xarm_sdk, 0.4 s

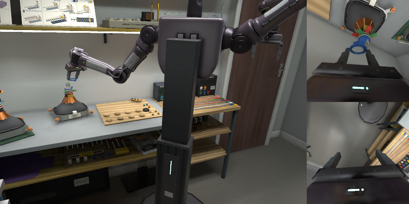R 285 -360 506, 0 0 -100, 19 98 0, 110. L 89 817 288, 15 47 -87, -95 30 0, 52. Base. Camera -1006 -219 661, 87 34 -36, 38 -93 3
right.set_servo_cartesian([285.5, -360.2, 505.8, 179.9, 0.2, 168.9])
right.set_gripper_position(850)
left.set_servo_cartesian([89.0, 817.1, 287.8, -179.7, 29.3, -107.6])
left.set_gripper_position(400)
base.move(0.0, 0.0, 0.0)

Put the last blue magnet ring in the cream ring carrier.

right.set_servo_cartesian([285.8, -360.4, 505.7, 179.9, 0.2, 168.9])
left.set_servo_cartesian([72.7, 850.9, 267.2, -180.1, 29.7, -109.3])
left.set_gripper_position(324)
base.move(0.1, -0.1, 0.0)
